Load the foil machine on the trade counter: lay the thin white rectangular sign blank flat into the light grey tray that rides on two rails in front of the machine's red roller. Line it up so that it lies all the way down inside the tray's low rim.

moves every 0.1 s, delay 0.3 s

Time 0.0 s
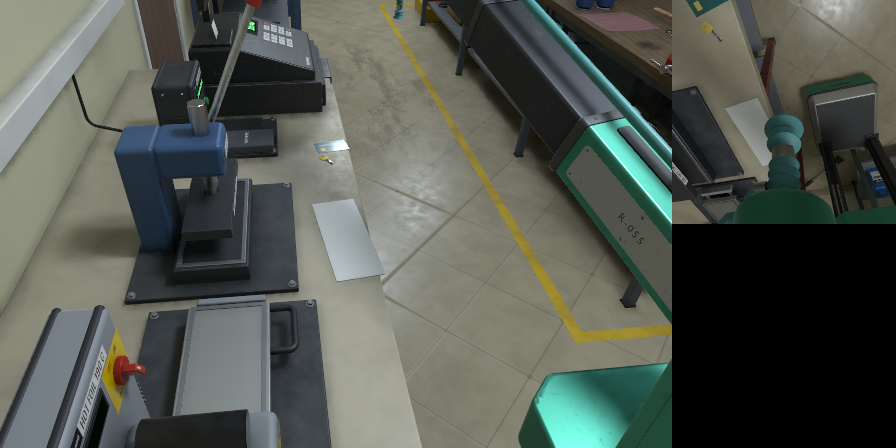C538 R529588541500600500599500511040e538548519

hold
R498503494
R494508484500499500500
R489514472
R486518464500499500500
R484522458500498500500
R483525454500498500500
R482527452500498500500
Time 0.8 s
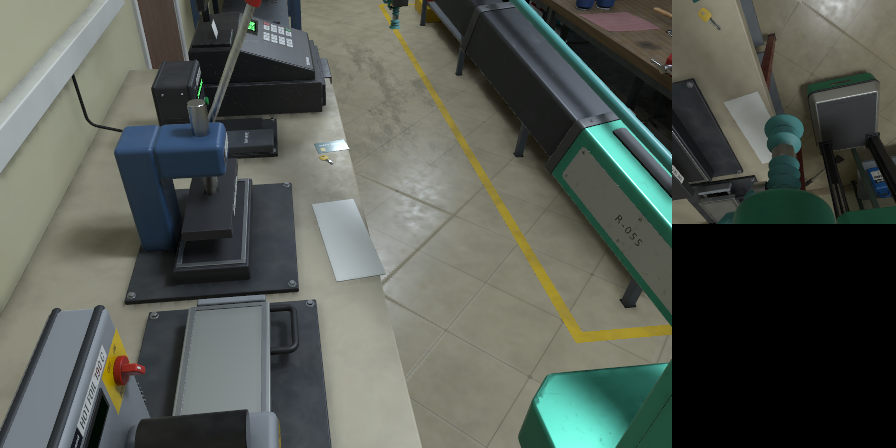C538 R526593533500600500599500512040e536551513

R482528452500498500500
R482529453500498500500
R483530456500498500500
R483532456499498500500
R483533457499498501500
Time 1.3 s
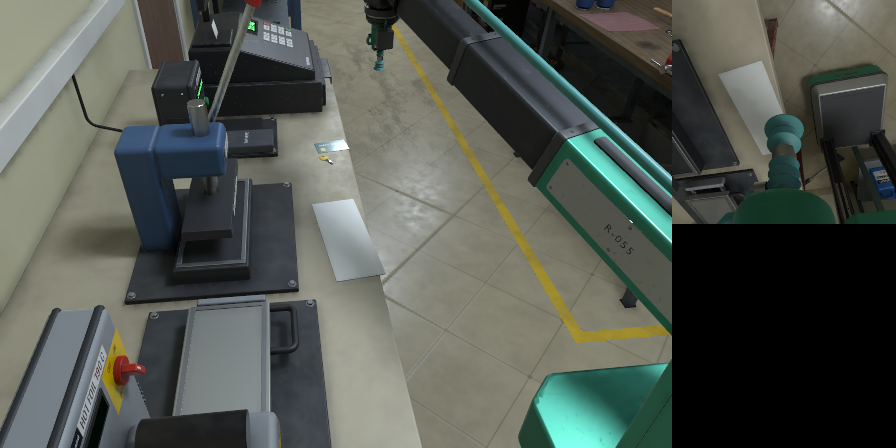C538 R517606508500600500599500516040e529564490

R484535459500498501500
R485538460500498500500
R485541462500498500500
R487543465500498500500
R488544469500498500500
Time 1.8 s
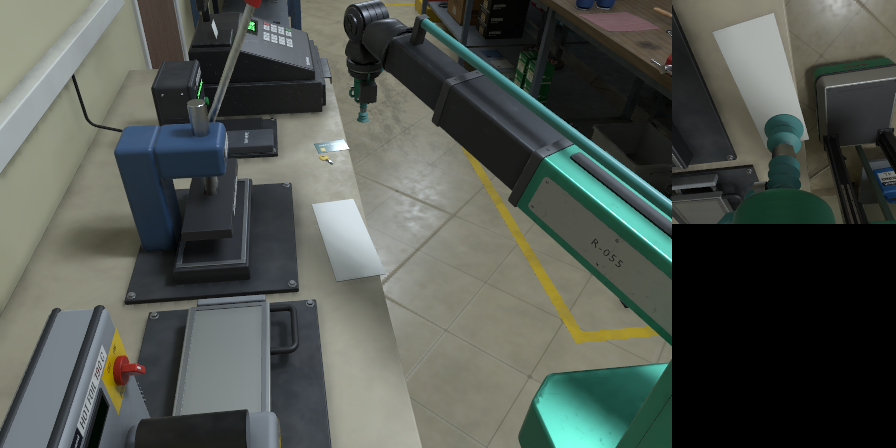C538 R508625485500600500598500519040e523580467

R490542475
R493538482500499500500
R495533487
R497524491
R498517495
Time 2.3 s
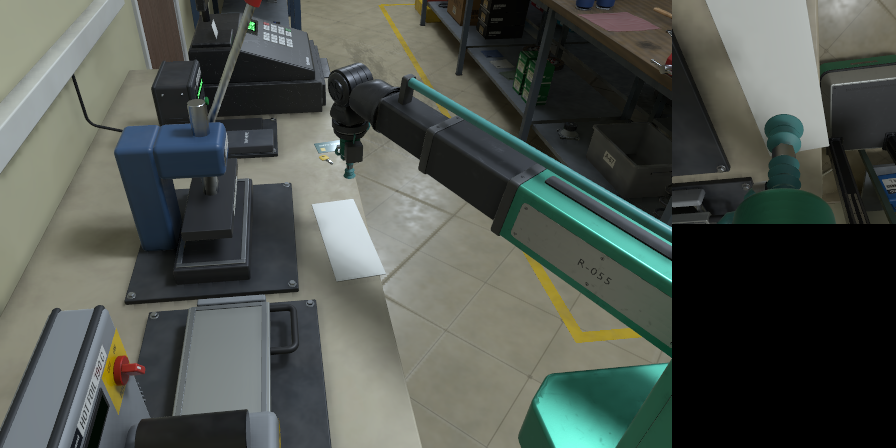C538 R502647469500600500598499522040e518599451

R499510498
R500504499
hold
hold
R500501500
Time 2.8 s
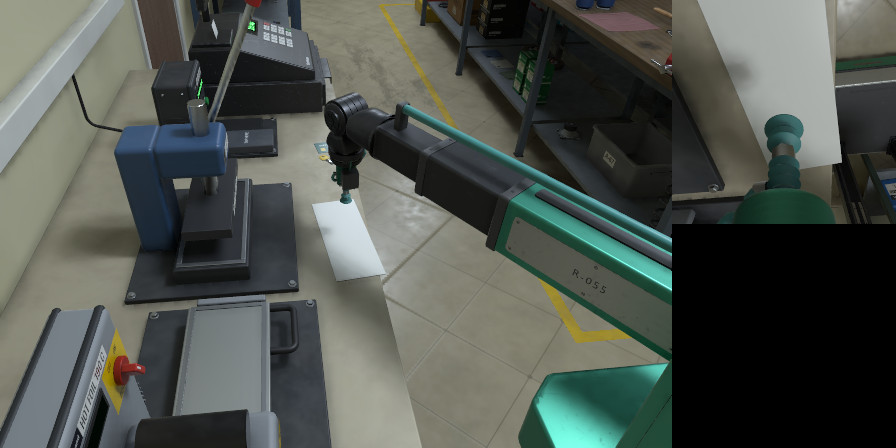C538 R500657466500600500597499523040e517610447

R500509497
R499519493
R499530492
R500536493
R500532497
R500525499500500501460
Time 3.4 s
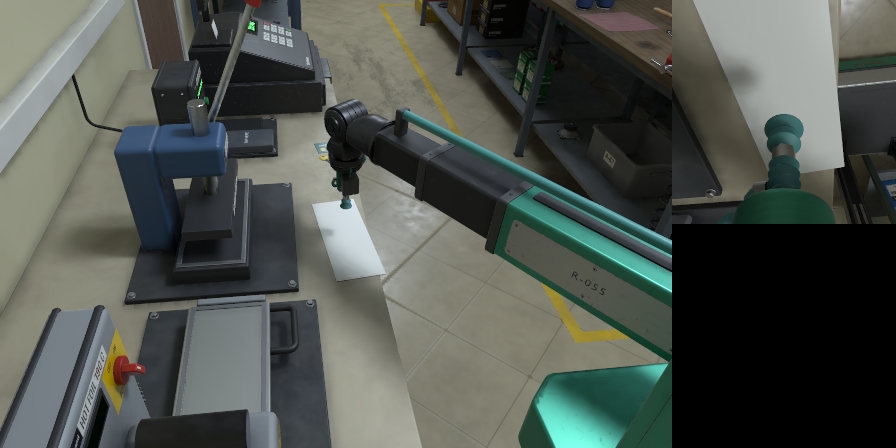C538 R500661464500600500597500523040e517613445

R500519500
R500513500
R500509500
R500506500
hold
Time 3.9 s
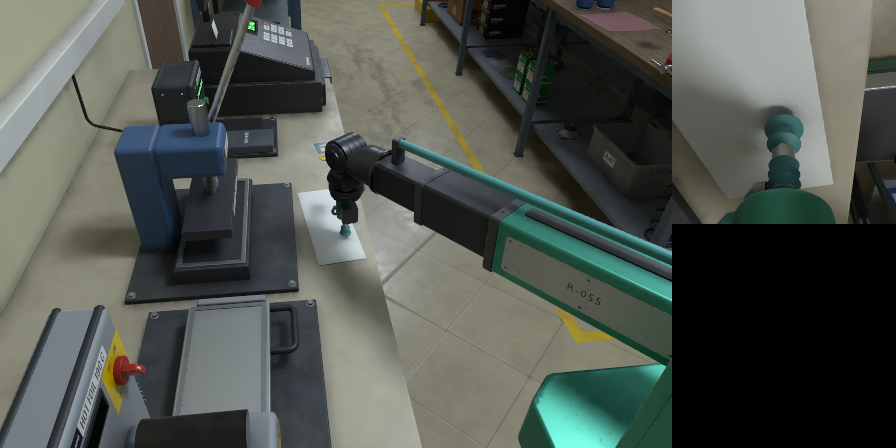C538 R500676462500600500597500523040e517626444

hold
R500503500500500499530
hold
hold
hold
